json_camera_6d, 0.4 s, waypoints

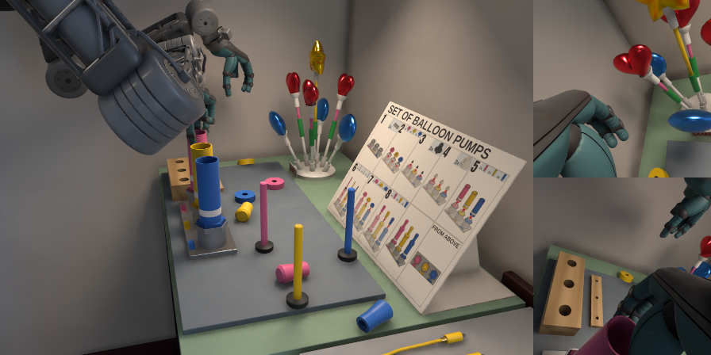R -160 -94 1069, 0 92 40, 21 -39 90, 38, tips 15 20 124, 24 73 126, 6 73 125, -10 42 56. L -81 -245 1293, 1 93 38, -63 30 -72, 56, tips 15 -11 125, 23 -82 126, 6 -83 125, -10 -40 66. Base. Camera 1285, -1 -92 -38
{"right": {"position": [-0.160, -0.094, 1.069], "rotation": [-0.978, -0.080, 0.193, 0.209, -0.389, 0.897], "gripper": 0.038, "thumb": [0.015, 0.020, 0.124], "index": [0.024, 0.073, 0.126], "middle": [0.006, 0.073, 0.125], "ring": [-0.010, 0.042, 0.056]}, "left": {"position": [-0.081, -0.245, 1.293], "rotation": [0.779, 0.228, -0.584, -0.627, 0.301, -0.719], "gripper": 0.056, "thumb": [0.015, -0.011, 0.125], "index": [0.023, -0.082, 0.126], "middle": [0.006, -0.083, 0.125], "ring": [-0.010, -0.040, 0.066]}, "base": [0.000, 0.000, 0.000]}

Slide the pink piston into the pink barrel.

{"right": {"position": [-0.159, -0.094, 1.070], "rotation": [-0.471, -0.355, 0.808, 0.882, -0.199, 0.427], "gripper": 0.023, "thumb": [0.017, 0.039, 0.120], "index": [0.023, 0.063, 0.124], "middle": [0.006, 0.064, 0.123], "ring": [-0.010, 0.043, 0.056]}, "left": {"position": [-0.081, -0.245, 1.293], "rotation": [0.779, 0.229, -0.584, -0.627, 0.301, -0.718], "gripper": 0.057, "thumb": [0.015, -0.011, 0.125], "index": [0.023, -0.082, 0.125], "middle": [0.006, -0.083, 0.125], "ring": [-0.010, -0.040, 0.065]}, "base": [0.000, 0.000, 0.000]}
